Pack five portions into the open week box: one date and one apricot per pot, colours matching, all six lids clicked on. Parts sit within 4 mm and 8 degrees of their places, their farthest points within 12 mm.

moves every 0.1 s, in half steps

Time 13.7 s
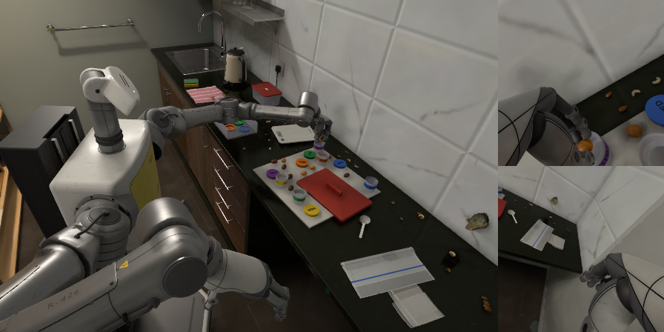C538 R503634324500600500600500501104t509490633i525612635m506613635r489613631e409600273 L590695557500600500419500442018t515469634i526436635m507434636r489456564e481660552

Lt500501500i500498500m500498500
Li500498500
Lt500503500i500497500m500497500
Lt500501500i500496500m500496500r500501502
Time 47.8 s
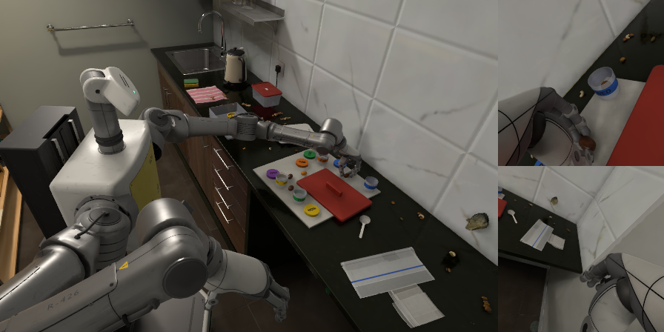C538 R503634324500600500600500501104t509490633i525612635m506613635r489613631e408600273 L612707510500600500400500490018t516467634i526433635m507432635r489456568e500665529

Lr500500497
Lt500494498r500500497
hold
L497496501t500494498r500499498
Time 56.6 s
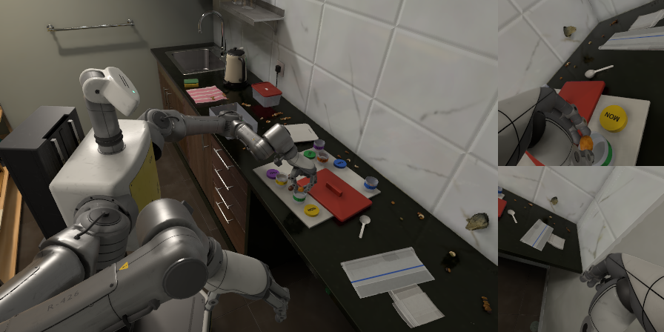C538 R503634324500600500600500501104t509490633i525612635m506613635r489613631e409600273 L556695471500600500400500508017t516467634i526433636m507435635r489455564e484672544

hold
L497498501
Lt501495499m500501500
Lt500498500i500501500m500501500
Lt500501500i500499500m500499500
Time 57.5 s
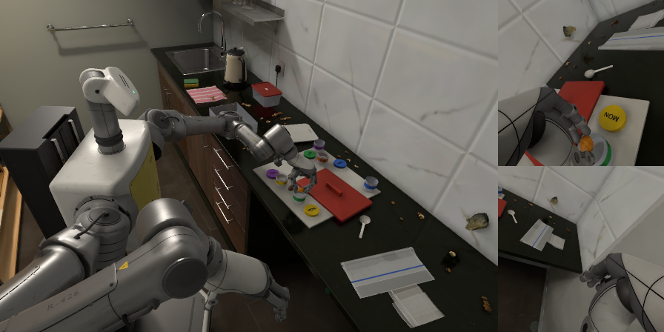C538 R503634324500600500600500501104t509490633i525612635m506613635r489613631e409600273 L556695471500600500400500508021t515469634i526431636m507433635r489455564e484672544

hold
Lt500501500i500496500m500496500r500501502
Lt500499500i500498500r500501504
L497496503i500500499r500501505
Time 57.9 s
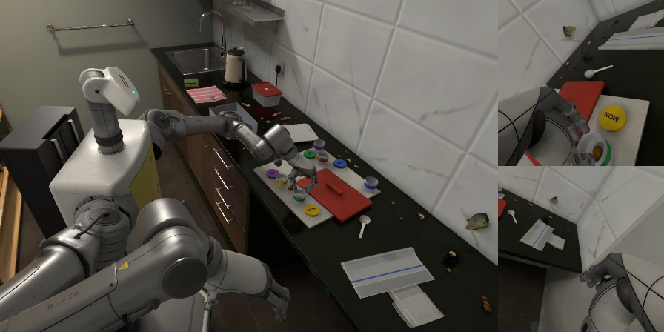C538 R503634324500600500600500501104t509490633i525612635m506613635r489613631e409600273 L556695471500600500400500508027t515471634i526428636m507429635r489456566e484672544

L495482522500506500500r500500504
L493468544500512500500r500500503
L488470578500522500500
L482482605500530500500
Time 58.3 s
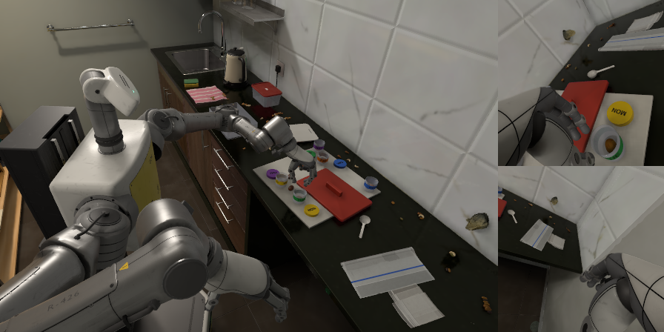C538 R503634324500600500600500501104t509490633i525612635m506613635r489613631e409600273 L555691479500600500401500516026t515470634i526429635m507429635r489456571e479667551

L480496619500536500500
L483504616498534499500
L487516590498526499500
L490524560500516500500
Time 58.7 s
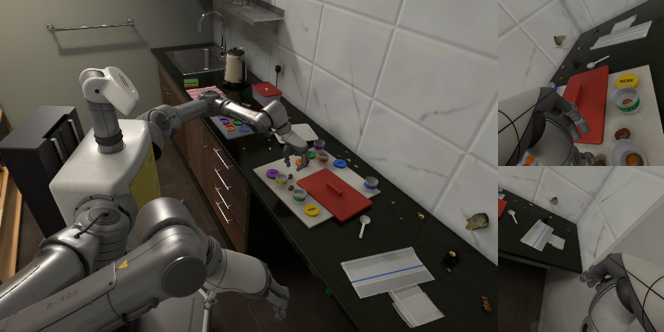C538 R503634324500600500600500501104t509490633i525612635m506613635r489613631e409600273 L551692501500600499407500538026t515470634i526429635m507429635r489456571e460658564

L496520528
hold
hold
L496498499
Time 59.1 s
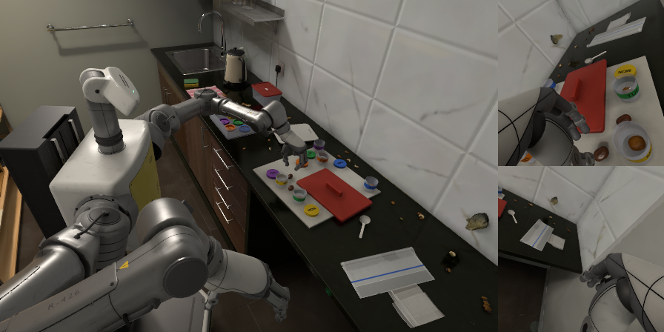C538 R503634324500600500600500501104t509490633i525612635m506613635r489613631e409600273 L551694505500600500409500541026t515470634i526429635m507429635r489456571e457658566

L496502499
L496520501
L496538499501502498500
L496548499
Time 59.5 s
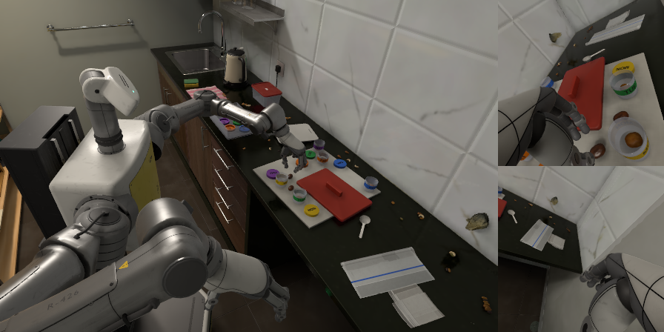C538 R503634324500600500600500501104t509490633i525612635m506613635r489613631e409600273 L551698504500600500409500541026t515470634i526429635m507429635r489456571e456660566

L496548499
L497536501
L498524499t500498500i500501500m500501500
L498510499t501495500i500504500m500505500
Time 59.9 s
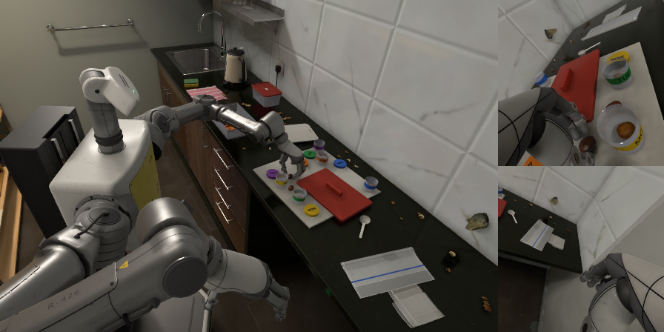C538 R503634324500600500600500501104t509490633i525612635m506613635r489613631e409600273 L550706504500600500409500542025t515470634i526429635m507429635r489456571e455665565

L498504499
Lt501495500i500504500m500505500
Lt501496500i500504500m500505500
Lt500501500i499504500m500499500
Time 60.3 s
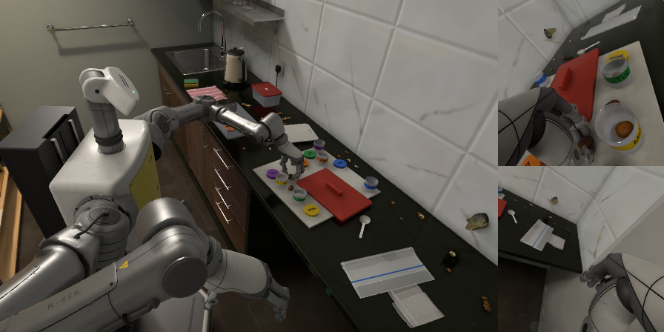C538 R503634324500600500600500501104t509490633i525612635m506613635r489613631e409600273 L550707504501600500409500542016t516466635i526433635m507434636r489456571e455665565

Lt500497499i499500500m500501499
L497500501t501493498i499501499m500502499r500500498
Lt501493498i500500499r500500497
Lt500495499i500502500r500500497
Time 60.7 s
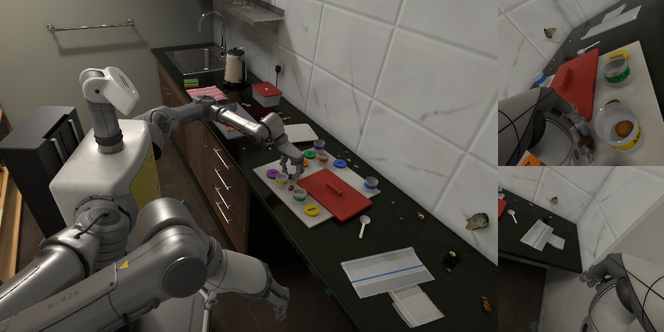C538 R503634324500600500600500501104t509490633i525612635m506613635r489613631e409600273 L550707504501600500409500542015t516465634i526433635m507434635r489456569e455665565

Lt500496499r500500497
Lt500497499r500499498
Lt500497499r500499498
L498494499
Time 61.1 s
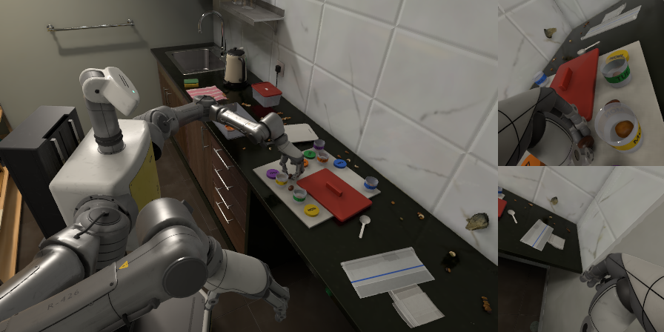C538 R503634324500600500600500501104t509490633i525612635m506613635r489613631e409600273 L550707504501600500409500542015t516465634i526433636m507434635r489456566e455665565

L498472499500504500500
L498444499500512500500t500495499i500502499m500503499
L492416493500524500500t500495499r500500499
L483408482500532500500t500495499
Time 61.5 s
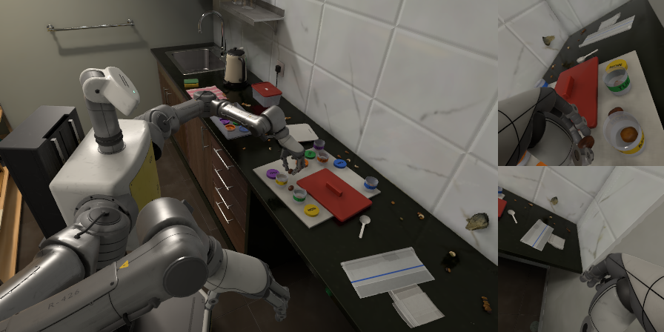C538 R503634324500600500600500501104t509490633i525612635m506613635r489613631e409600273 L550698504501600500413500549015t516465634i526433635m507434635r489455565e456658566

L461434458500536500500t500495499i499503499
L443476440499534502500t500495499
L452516452499526502500t500495499r500500499
L473538473497516501500t500495499
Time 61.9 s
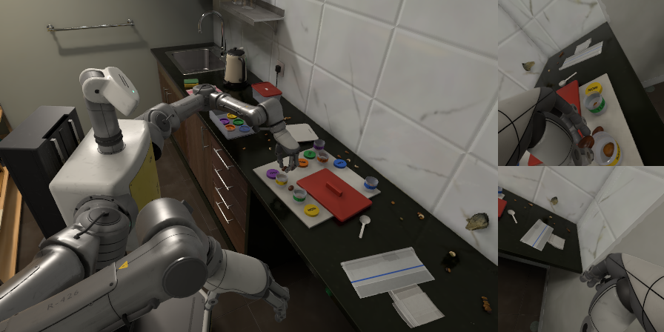C538 R503634324500600500600500501104t509490633i525612635m506613635r489613631e409600273 L542691495501600501426500567015t516465634i526433635m507435635r489455564e456654567

L490532491498508499500
hold
L498500499
hold
